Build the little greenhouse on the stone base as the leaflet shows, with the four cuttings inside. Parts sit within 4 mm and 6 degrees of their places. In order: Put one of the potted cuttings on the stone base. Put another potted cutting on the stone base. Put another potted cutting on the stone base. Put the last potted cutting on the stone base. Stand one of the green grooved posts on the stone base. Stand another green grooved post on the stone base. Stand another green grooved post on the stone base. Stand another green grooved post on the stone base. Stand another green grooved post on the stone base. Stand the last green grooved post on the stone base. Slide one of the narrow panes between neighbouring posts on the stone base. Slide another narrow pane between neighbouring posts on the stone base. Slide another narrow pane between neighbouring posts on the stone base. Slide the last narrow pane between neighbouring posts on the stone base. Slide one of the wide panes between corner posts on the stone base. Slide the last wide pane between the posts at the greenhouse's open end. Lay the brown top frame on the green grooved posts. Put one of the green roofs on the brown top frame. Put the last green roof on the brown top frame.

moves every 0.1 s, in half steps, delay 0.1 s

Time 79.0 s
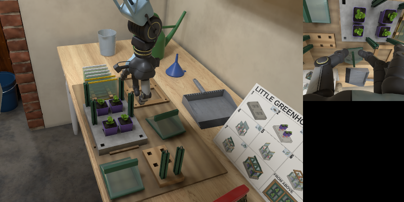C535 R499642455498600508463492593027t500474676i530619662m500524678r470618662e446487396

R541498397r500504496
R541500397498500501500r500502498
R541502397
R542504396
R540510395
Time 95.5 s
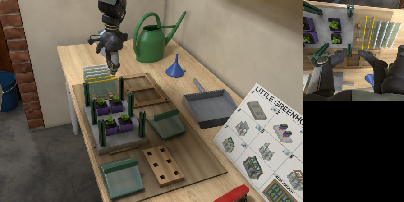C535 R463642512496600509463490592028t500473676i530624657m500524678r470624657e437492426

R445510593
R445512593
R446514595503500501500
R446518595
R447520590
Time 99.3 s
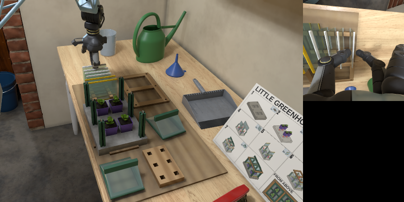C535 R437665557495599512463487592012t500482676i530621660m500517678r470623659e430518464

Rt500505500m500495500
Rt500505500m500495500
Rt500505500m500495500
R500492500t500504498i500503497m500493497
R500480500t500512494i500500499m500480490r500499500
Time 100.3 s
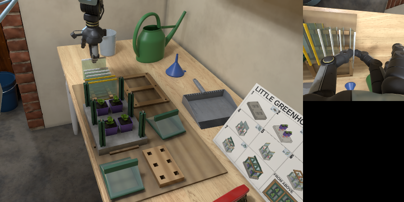C535 R437653556495599512463487592000t500489675i530613666m500509677r470614666e428511459

R507394485498526501500t500521489i500492505r500493504
R516398473500534500500i500493504r500493504
R524406458500538500500i500493504r500492504
R534416444498538501500
R540428431498538501500i500496502r500494503
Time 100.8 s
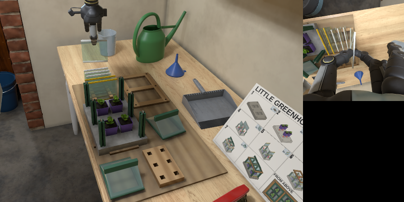C535 R441627551498599513486487598000t500489675i530602673m500509677r470603673e421495447

R548440424500538500500i500497501r500494503
R550450417500538500500
R553460414498538501500i500497501
R554470411498536501500
R555478409498536501500
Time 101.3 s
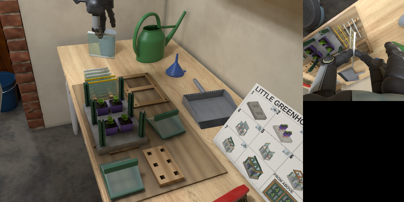C535 R453611531503599513521486597000t500489675i530597675m500509677r470595676e415482430

R555482409498538501500
R555488409498538501500
R555494409500538500500
R556498406500538500500
R556502406498538501500
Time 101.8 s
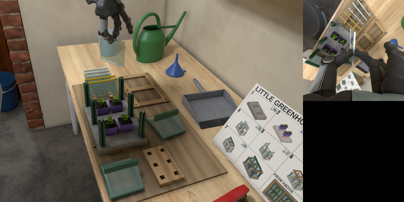C535 R468607507506599512552486584000t500489675i530596676m500509677r470595676e411475417

R555506409498538501500
R555510409499538498500
R555514409499536498500
R553520410498536501500
R552528417498536501500
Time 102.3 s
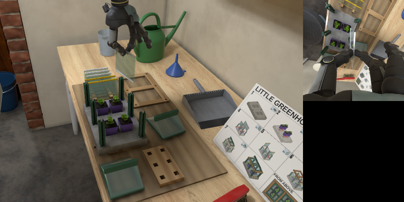C535 R483609482510599509578486561000t500489675i530596676m500509677r470595676e411472409

R547536422499536498500
R536538439499528498500
R520534466500518500500
R508524487500510500500
hold
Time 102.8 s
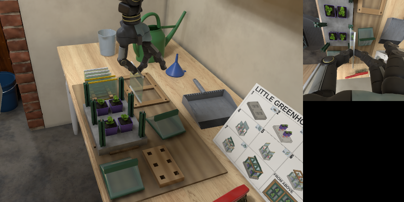C535 R494618465512599506592487538000t500489675i530596676m500509677r470595676e415474408

hold
hold
hold
R500508500499498498500
R502518499e501506516
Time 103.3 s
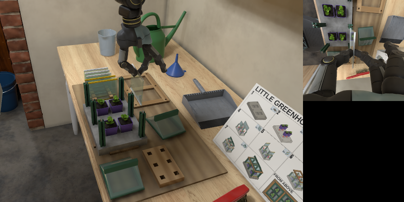C535 R494620465512599506592486536000t500489675i530596676m500509677r470595676e416474409

R502524499499498498500e504508518
R502524499499498496500e508506512
R501522497e510506509
R502520499
R500518500
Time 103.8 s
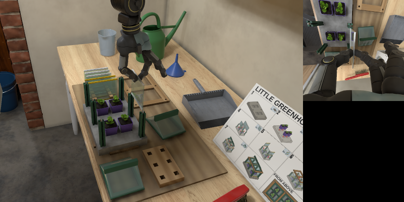C535 R494626465514599505591485538000t500489675i530596676m500509677r470595676e417475412

R500514500
hold
hold
hold
hold
hold
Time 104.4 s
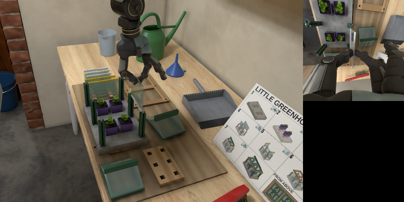C535 R494628465514599505591485538000t500489675i530596676m500509677r470595676e419477414

R500514500
R500532500503502501500
R500554500
R499570498
R497580499
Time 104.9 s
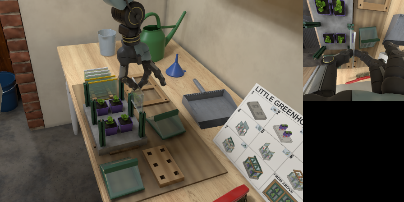C535 R495637465514599506592485537000t500489675i530596676m500509677r470595676e423479416

R498580501
R500566500
R500548500
R499532498
R499522498
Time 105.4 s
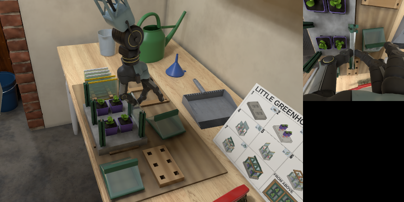C535 R494654465514599506592485537000t500489675i530596676m500509677r470595676e433488424

R500512500
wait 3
Rt500516492i500499500m500474486
R500498500t500506498m500491496
Rt500499500i500501500m500500501
R500496500i500501500m500501500
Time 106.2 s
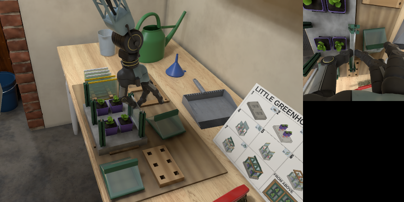C535 R494656465514599506592485537000t500489675i530595676m500510678r470595676e434489426

R499486498t500499499
R496472501500498500500m500500499
R490454514500486500500t500498499m500502499
R480442532500474500500t500494500i500509495m500505499r500510495
R466446554501464502500t500495501i500517490m500505500r500517491
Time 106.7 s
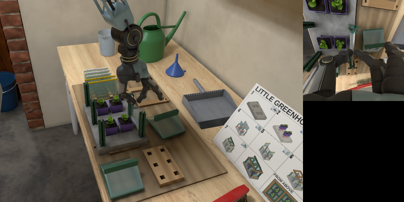C535 R493651466514599507590485541002t500486675i530596676m500512678r470595676e431486423

R453458573499458503500t500496501i500517490r500519489
R448472583498456501500i500516490r500516489
R446482589500456500500i500512491r500512491
R443488587501456502500i500509493r500509492
R445492587499458503500r500506495
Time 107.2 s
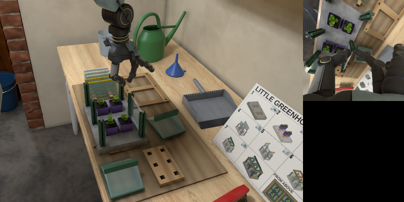C535 R481640485510599511569485571012t500481676i530619662m500517678r470619662e425483422

R444496589498458501500i500503497r500503497
R443502592500456500500r500504496
R444506589501456502500i500501499
R446506589501456502500r500504496
R443510587500456500500
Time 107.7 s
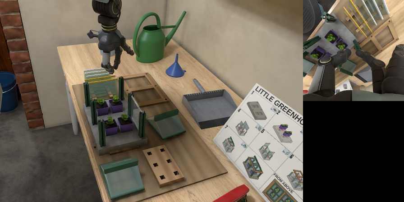C535 R466640509505599512536487592012t500481676i530621660m500517678r470622660e426487430

R444514589500456500500i500504497
R445520587500456500500
R447524586501458502500i500501499
R447530584500458500500
R448538582502456499500
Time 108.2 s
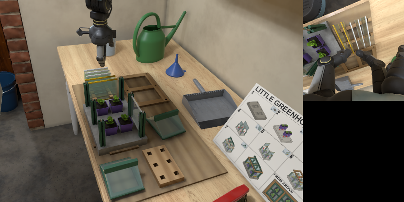C535 R451644532499599512496488599012t500481676i530625657m500517678r470622659e429496442

R456552568502458499500
R469560551502464499500
R484556527502478499500
R495546510503492501500
R499532504503498501500
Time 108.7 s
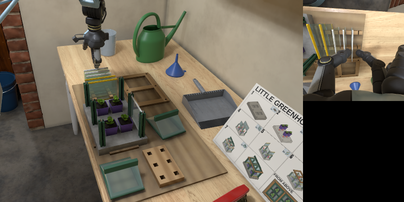C535 R441658548496599511464489592012t500481676i530624657m500517678r470622659e433510455

R499524504
R496518506
R496516506
R499510504
hold
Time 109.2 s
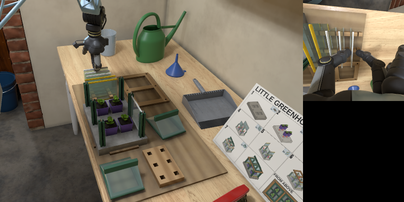C535 R440664549495599511463488592012t500481676i530624657m500517678r470622659e434515458

hold
hold
Rt500503500m500498500r500503498
Rt500504500m500496500
Rt500504500
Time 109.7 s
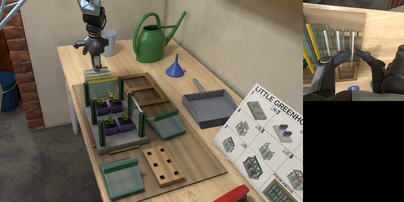C535 R440665549495599512463487592010t500483676i530624657m500516678r470623658e434515459

Rt500504500m500496500
Rt500504500m500496500
Rt500504500m500496500
Rt500500501m500501500
Rt500508496i500498502m500488494r500497503
Rt500516492i500494505m500475487r500493506
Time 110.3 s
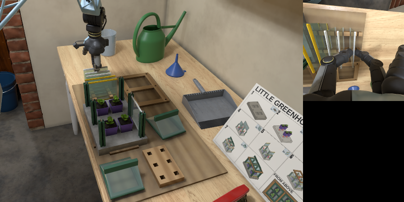C535 R440665549495599512463487592002t500487676i530624657m500512678r470624657e434515459

Rt500522488i500493506m500467481r500493506
R499492498i500492506r500492506
R499478498i500492506r500492506
R500458500i500492506r500492506
R500442500i500492505r500492505
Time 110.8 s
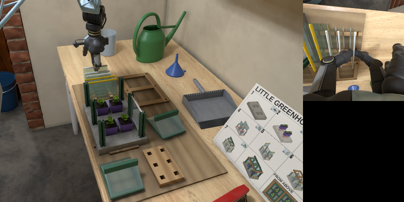C535 R440662549495599512463487592000t500489675i530614666m500509677r470613666e434514458

R500426500i500492505r500492505
R500410500500504500500i500492505r500492505
R500400494498512501500i500492504r500492505
R501398485498526501500
R505402473500534500500
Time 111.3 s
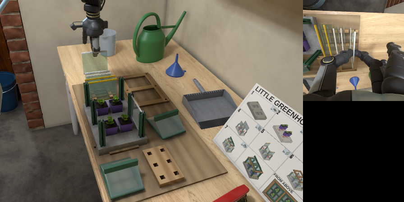C535 R440640549496599512469487594000t500489675i530601674m500509677r470601674e430503450

R507408459500538500500i500495502r500499500
R509416442500538500500
R511428428498538501500
R514440417498538501500r500498501
R514450413500538500500
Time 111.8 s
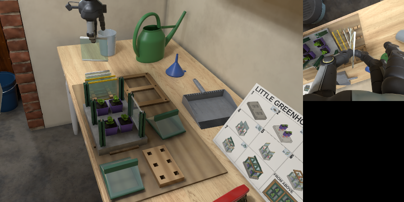C535 R443618534500599513503487599000t500489675i530595676m500509677r470599675e419486434

R515458408500536500500
R515466402498536501500
R517476401498538501500
R517484401498538501500
R516488399498538501500
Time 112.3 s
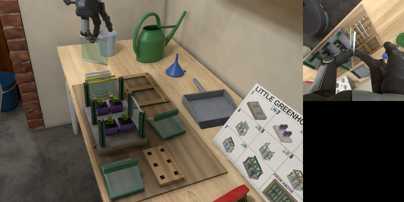C535 R447609510505599513537486592000t500489675i530595676m500509677r470597676e407473416

R517492397498536501500
R517498397500536500500
R516502399500538500500
R516506399498538501500
R516510399498538501500
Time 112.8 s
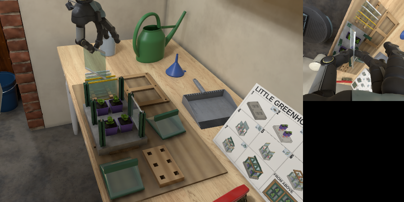C535 R452608482509599511566485574000t500489675i530595676m500509677r470597676e397466401

R516516399498538501500
R517520401497536499500
R514528406497536499500
R513536415499534498500
R509538435500528500500
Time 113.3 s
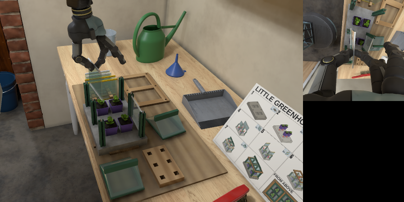C535 R456613457512599507587486547000t500489675i530595676m500509677r470597676e391464392

R507532464498518501500
R504522486497510499500
R501512497
hold
hold
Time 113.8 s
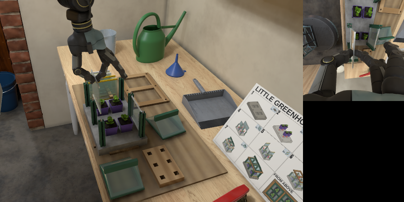C535 R458620450513599505592485536000t500489675i530595676m500509677r470597676e393464392

hold
hold
R498498501
hold
R498500501
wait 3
R500508500501498502500
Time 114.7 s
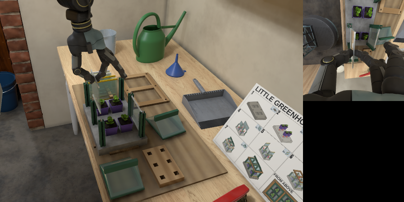C535 R457620450514599505592485537000t500489675i530595676m500509677r470597676e393464392

R500516500
R500522500
R500524500
R500522500
R501520502
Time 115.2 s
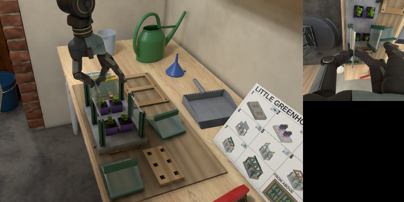C535 R457625450513599505592486537000t500489675i530595676m500509677r470597676e396465395

R500516500
R500514500
R500508500
hold
hold
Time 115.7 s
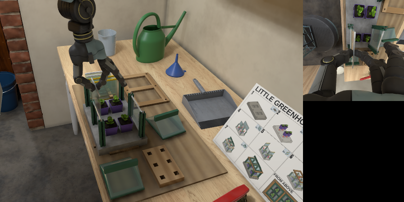C535 R457629450513599506592486537000t500489675i530595676m500509677r470597676e399466398

R500512500
R500530500
R499554498502498499500
R499570498
R499580498
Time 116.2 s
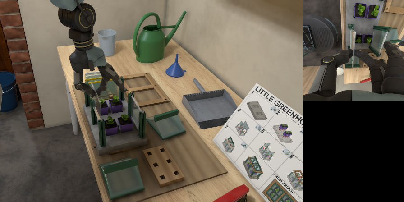C535 R457637450513599506591486538000t500489675i530595676m500509677r470597676e404468402

R500578500
R500564500
R499548498
R499532498
R498524501
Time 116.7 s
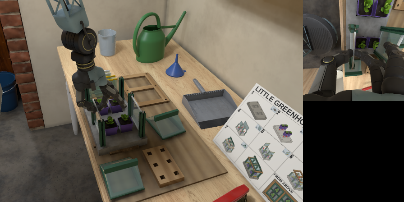C535 R457654450513599506591486538000t500489675i530595676m500509677r470597676e416477417

R498512501
hold
hold
Rt500516492m500476488r500499500
R502498499t500506498m500491497
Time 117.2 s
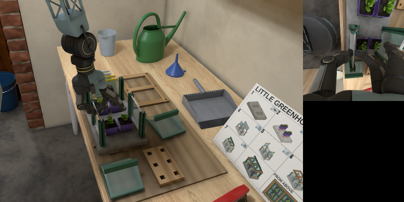C535 R457656450513599507591485538000t500489675i530595676m500509677r470597676e418479420

Rt500499500m500500501r500501500
R500496500m500500499r500501500
R500486500t500500499m500500499
R500472500t500500499m500500499
R500458500t500498499m500502499
